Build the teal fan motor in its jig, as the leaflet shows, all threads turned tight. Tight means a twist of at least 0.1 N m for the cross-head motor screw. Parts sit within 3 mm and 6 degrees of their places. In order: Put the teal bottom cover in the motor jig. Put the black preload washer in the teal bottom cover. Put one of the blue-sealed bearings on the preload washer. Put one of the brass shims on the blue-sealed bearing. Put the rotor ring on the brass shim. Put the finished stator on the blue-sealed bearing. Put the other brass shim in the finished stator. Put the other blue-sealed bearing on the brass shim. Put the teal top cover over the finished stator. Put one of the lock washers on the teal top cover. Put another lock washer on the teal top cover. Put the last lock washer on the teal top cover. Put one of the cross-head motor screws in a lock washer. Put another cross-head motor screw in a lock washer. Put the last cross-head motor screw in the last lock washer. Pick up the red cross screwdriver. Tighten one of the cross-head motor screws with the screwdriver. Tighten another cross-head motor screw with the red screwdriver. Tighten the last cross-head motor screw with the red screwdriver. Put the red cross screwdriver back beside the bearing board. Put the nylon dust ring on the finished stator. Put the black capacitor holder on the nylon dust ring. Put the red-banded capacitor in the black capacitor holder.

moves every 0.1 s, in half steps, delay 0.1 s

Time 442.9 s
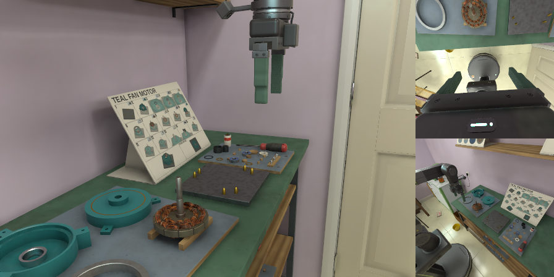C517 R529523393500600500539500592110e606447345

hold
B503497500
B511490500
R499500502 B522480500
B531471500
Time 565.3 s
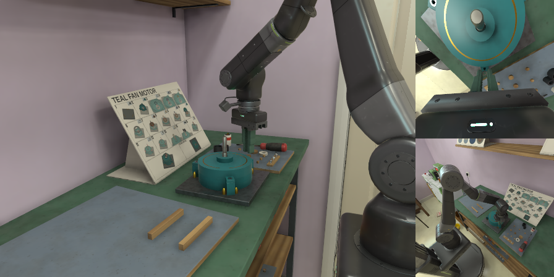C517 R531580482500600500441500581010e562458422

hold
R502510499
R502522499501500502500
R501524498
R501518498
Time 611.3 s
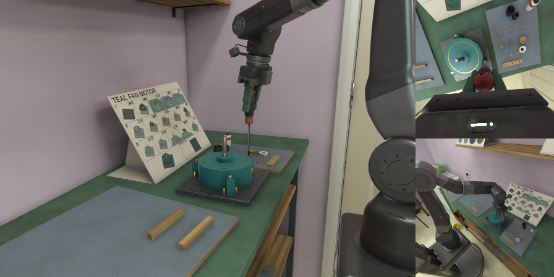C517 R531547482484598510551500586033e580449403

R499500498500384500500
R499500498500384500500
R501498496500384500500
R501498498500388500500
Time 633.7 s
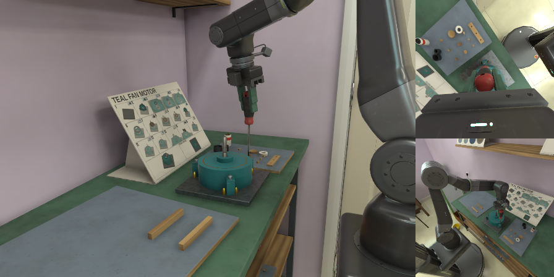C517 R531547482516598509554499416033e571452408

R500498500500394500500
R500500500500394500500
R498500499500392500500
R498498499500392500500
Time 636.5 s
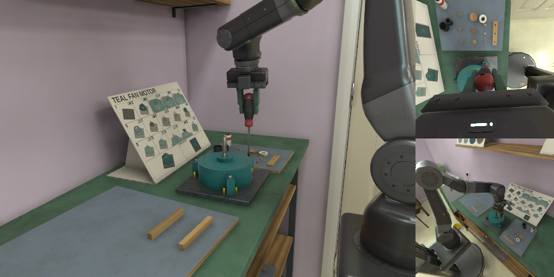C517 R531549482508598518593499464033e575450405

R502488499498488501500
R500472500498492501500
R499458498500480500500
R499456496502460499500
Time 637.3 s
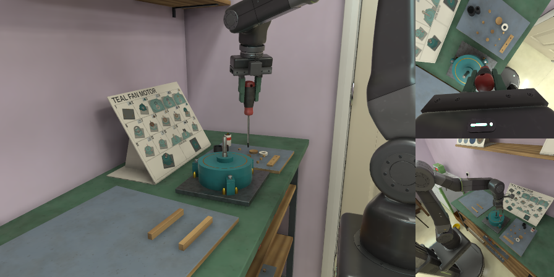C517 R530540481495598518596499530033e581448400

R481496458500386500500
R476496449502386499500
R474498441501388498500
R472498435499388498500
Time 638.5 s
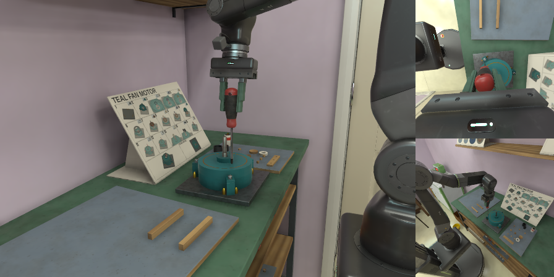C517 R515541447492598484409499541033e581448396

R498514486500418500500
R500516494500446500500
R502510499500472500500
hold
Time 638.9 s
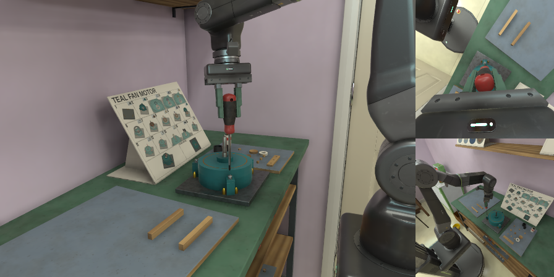C517 R514544444503598482403499478033e576449397

hold
hold
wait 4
R502510499
R502522501
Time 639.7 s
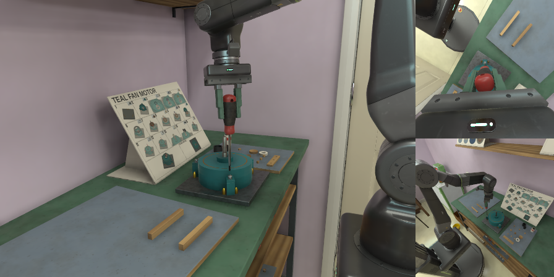C517 R514544444503598482403499476033e575449398

R501522502
R502516499500504500500
R502508499500524500500
R499506498500548500500
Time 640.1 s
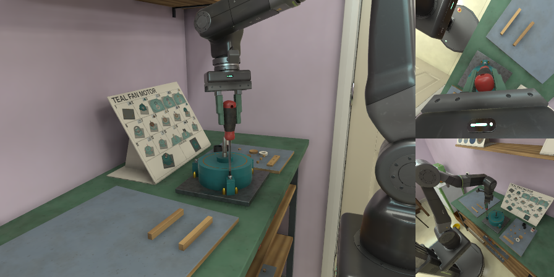C517 R514548444503598482402499479033e574449399

R498506499500578500500
R498506501500604500500
R498506501500616500500
R498506501500618500500
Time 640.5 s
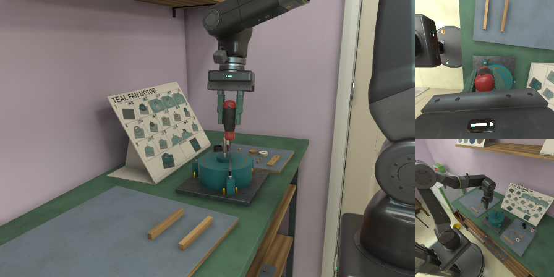C517 R514548444494598483405499531033e577449397

R498508501500618500500
R499508502500618500500
R501508502500618500500
R501508502500618500500
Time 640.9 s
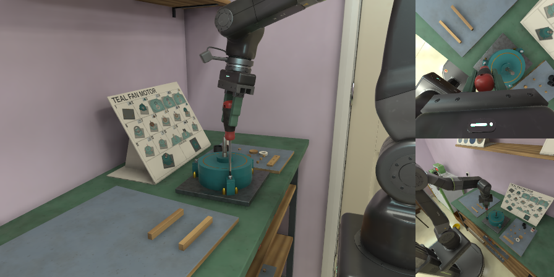C517 R513548445482598494462499593033e584447393

R501506502500616500500
R501506504500612500500
R503506503500612500500
R502506501500612500500
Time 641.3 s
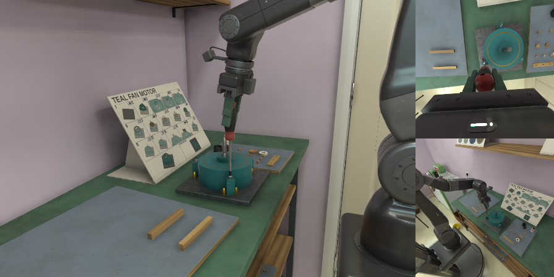C517 R514548445484598510545499589033e587447390

R502506501500614500500
R502508501500616500500
R504508501500618500500
R504506501500618500500
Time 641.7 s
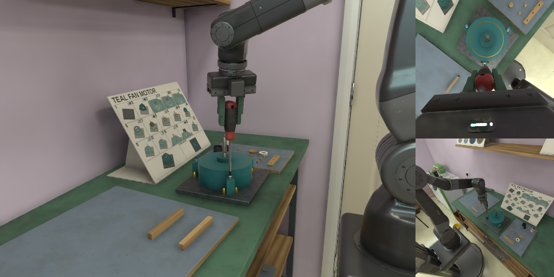C517 R514548445498598519599499516033e584447390

R504508499500618500500
R504508499500618500500
R503508497501618502500
R503506497501618502500
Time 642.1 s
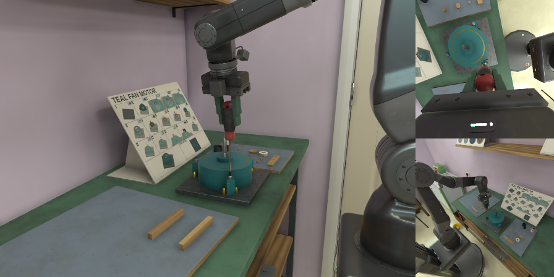C517 R515548445513598513575499434033e577448393

R503506497500618500500
R501508498500616500500
R501506496502596499500
R501506498502570499500
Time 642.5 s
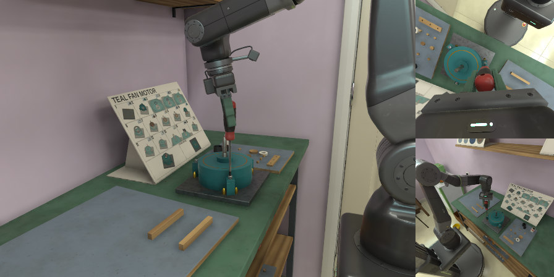C517 R515548445519598499501499400033e571450397

R501506498500540500500
R502506499500516500500
hold
hold
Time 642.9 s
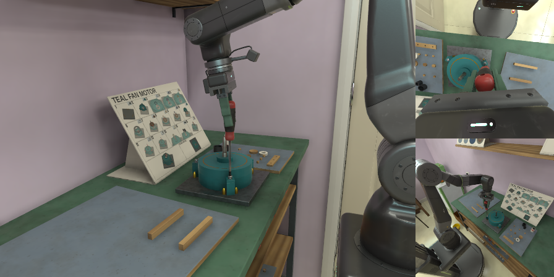C517 R515548445518598495477499403033e570450398

R502496499500492500500
R502488499500480500500
R502488499500464500500
R502494499500448500500
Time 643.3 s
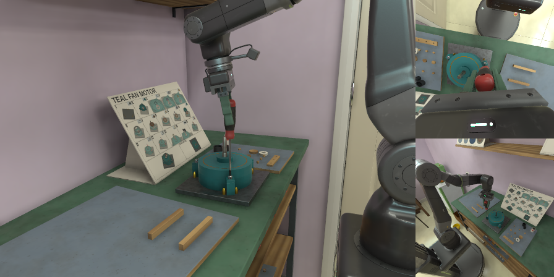C517 R515547445518598496486499401033e571450397

R502498501500422500500
R501498502500398500500
R501498502500388500500
R500498500500386500500
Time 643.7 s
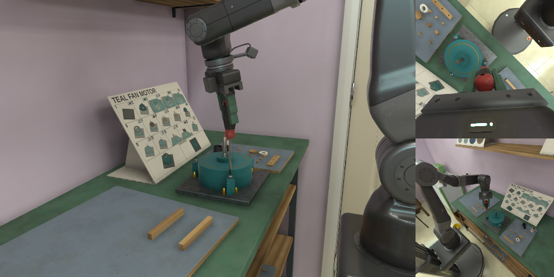C517 R515547445517598508548499412033e573449395

R501500502500384500500
R501500502501384502500
R498500501500384500500
R498498501500384500500
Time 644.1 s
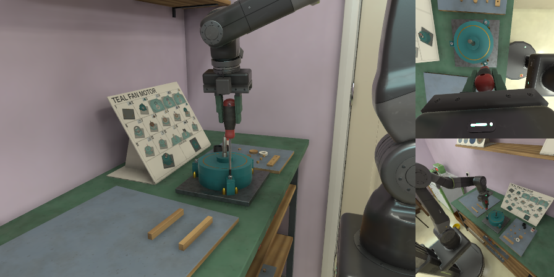C517 R514547446504598518598499479033e580448392

R498498499500386500500
R499498498500386500500
R499498498500386500500
R498500499500388500500
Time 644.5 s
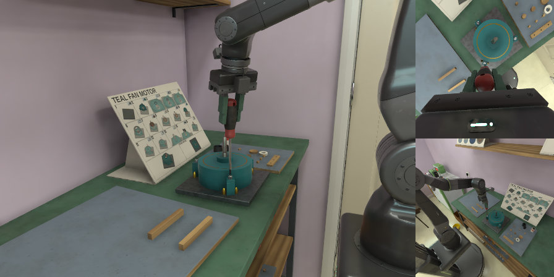C517 R514547445489598515580499560033e587447389

R498500499502390499500
R499500498502390499500
R501498496499388498500
R499498496499386498500
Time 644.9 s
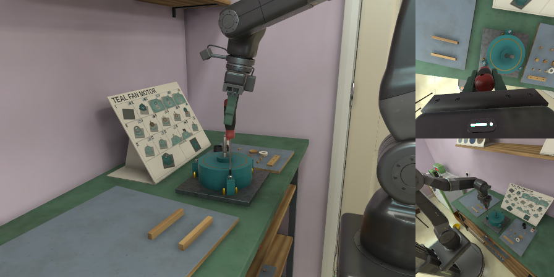C517 R513547445481598503510499600033e588447390

R499500496500384500500
R501500498500384500500
R503500497500384500500
R503500497500386500500
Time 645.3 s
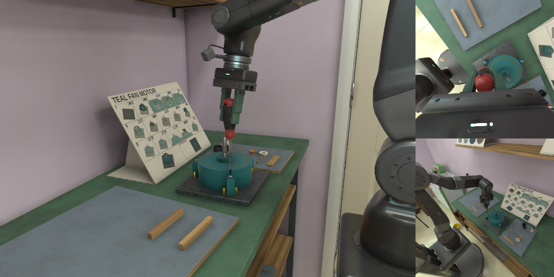C517 R513547445485598489439499579033e583447394

R503500497501406502500
R501498498501432502500
R501500498500462500500
R502502499
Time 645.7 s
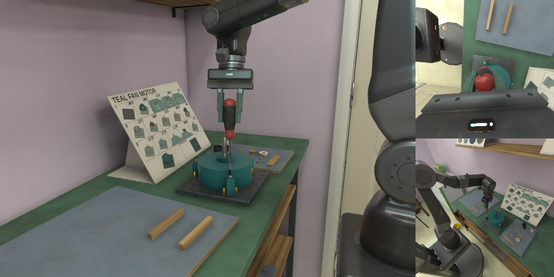C517 R514547444495598482402499518033e577449397

R502506499500498500500
R502510499
R499508498500518500500
R500504500502544499500
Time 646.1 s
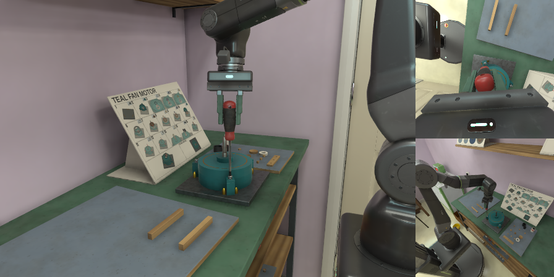C517 R514548444496598481401499517033e576449398

R500504500502576499500
R499504502502602499500
R499504502500614500500
R501504504500618500500
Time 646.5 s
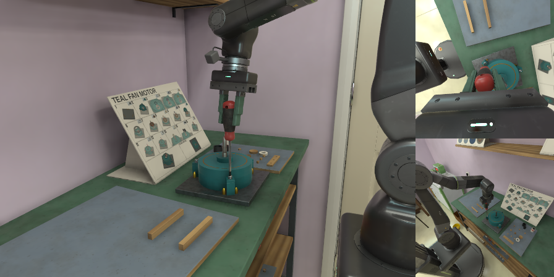C517 R513548444486598487429499570033e580448395

R501504504502620499500
R501504504501620498500
R501504504499616498500
R503504503500614500500
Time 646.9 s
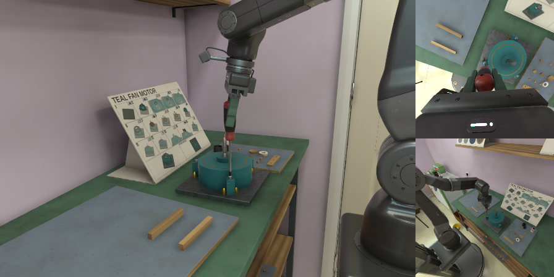C517 R513548445481598503508499600033e586447391

R503504503500614500500
R502504501500614500500
R502504501499614498500
R504504501500616500500
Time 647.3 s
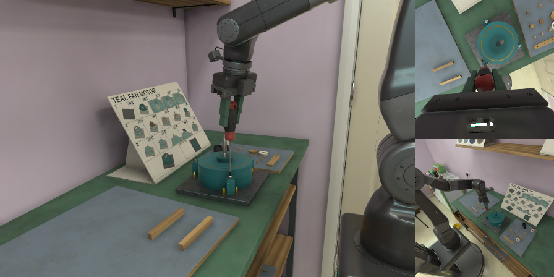C517 R514548445489598516580499560033e587447390

R504504501500618500500
R504504501500620500500
R504504499500620500500
R506504498500620500500
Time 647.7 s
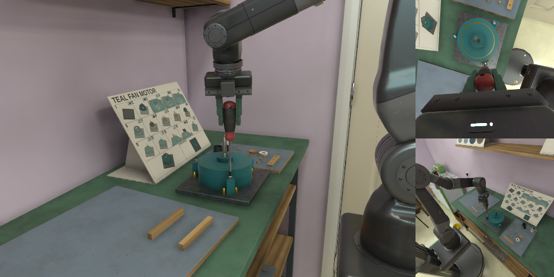C517 R514548446503598518599499489033e581448391

R505504496501620502500
R503504497500618500500
R501504496500618500500
R501504496500620500500
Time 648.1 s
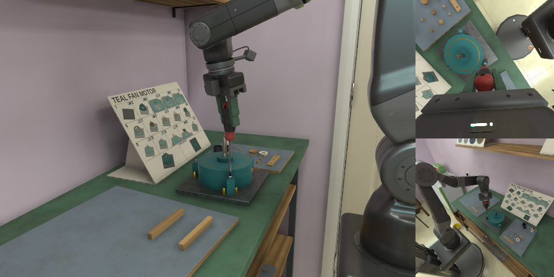C517 R515548445517598507546499411033e574449394

R503504495501602502500
R501504498501576502500
R501504498500546500500
R499504498500520500500
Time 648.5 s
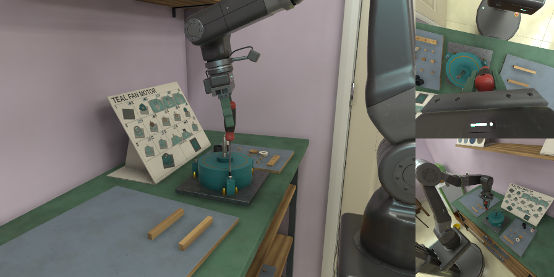C517 R515548445518598496485499401033e571450397

hold
hold
R502496499500492500500
R502488499500480500500
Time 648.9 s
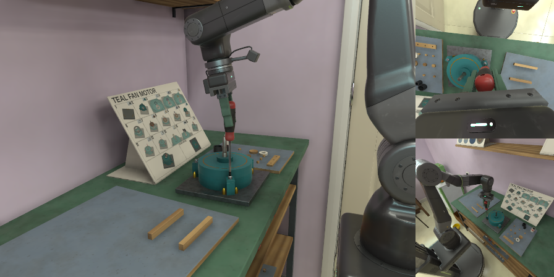C517 R515548444518598495477499403033e571450398

R502488499500466500500
R502494501500448500500
R501498502500422500500
R501498502500398500500
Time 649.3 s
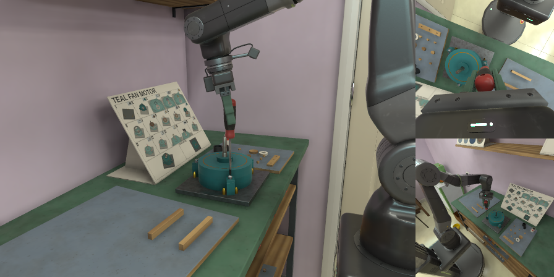C517 R515547445519598501510499400033e572450396

R502498501500388500500
R501498502500386500500
R499500502500384500500
R498500501500384500500
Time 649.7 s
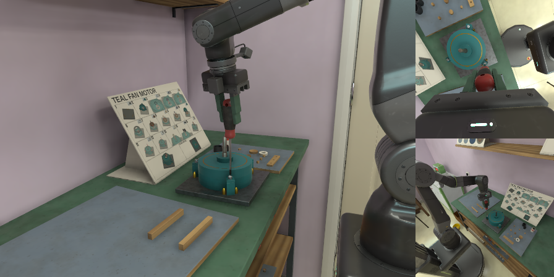C517 R515547445514598513573499432033e576448393

R500500500500386500500
R498498501500386500500
R498498501500384500500
R498498499500384500500
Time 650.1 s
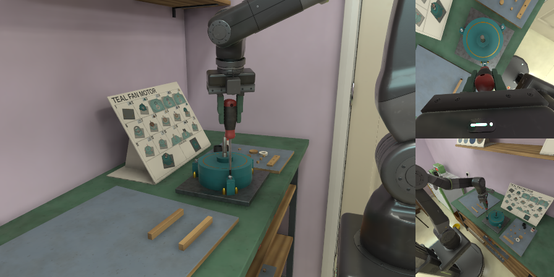C517 R514547446499598519599499511033e584447390

R499498498500386500500
R499500498500388500500
R498500499500390500500
R497498497501390498500
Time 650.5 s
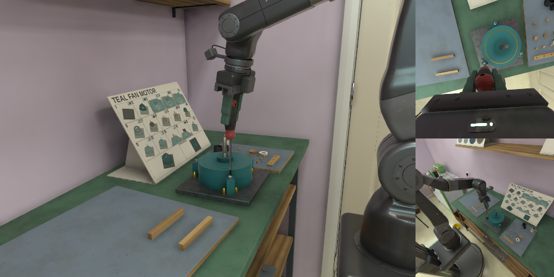C517 R514547445484598510548499588033e588447389

R499500496501388498500
R501500496500386500500
R501500496500384500500
R501498498500384500500
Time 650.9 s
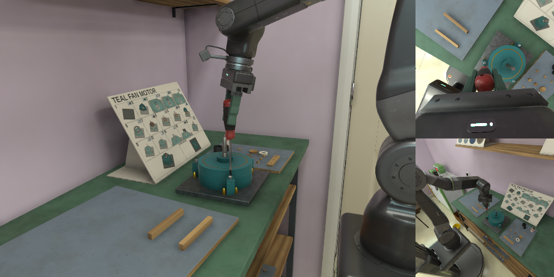C517 R513547445482598495467499595033e585447392

R501500498500384500500
R503500497500386500500
R503500497500406500500
R503498497500432500500
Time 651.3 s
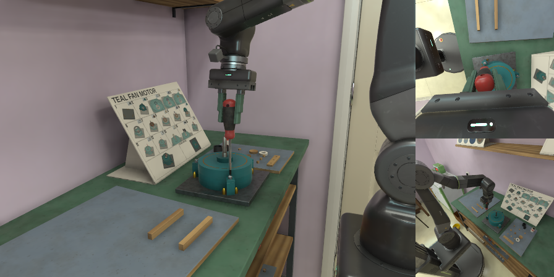C517 R514547444492598483408499539033e579448396

R501500498500462500500
R502502499
R502506499
R502508499
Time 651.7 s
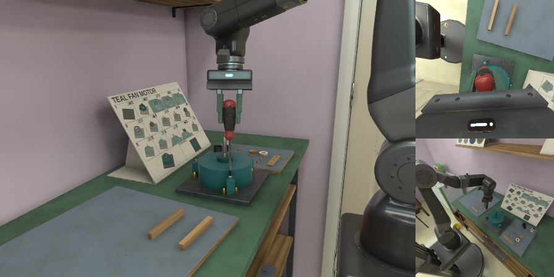C517 R514548444496598482401499516033e577449398

R500508500500518500500
R500504500502542499500
R500504500502574499500
R499504502502602499500
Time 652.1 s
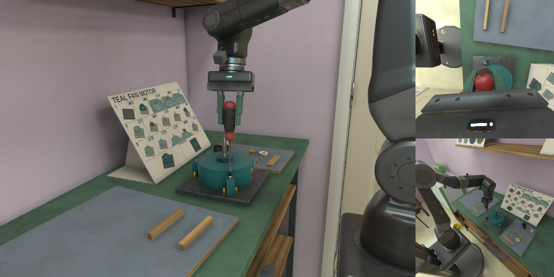C517 R514548444492598483407499536033e577449397

R499504502502616499500
R499504502502618499500
R501504504500620500500
R502506506500620500500
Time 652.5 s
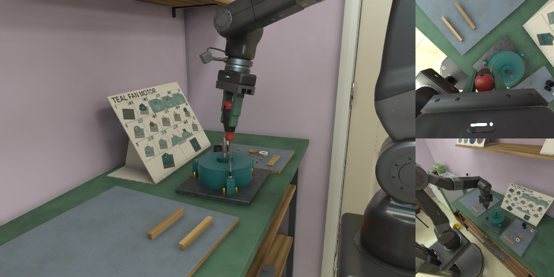C517 R513548444482598495465498594033e583447393

R501506504499616498500
R501506504499614498500
R503506503500614500500
R505504503500614500500
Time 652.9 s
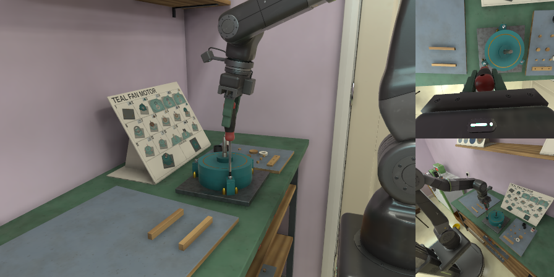C517 R513548445483598508538499592033e587447390

R504506501500614500500
R504506501499616498500
R504506501500620500500
R506506500500620500500
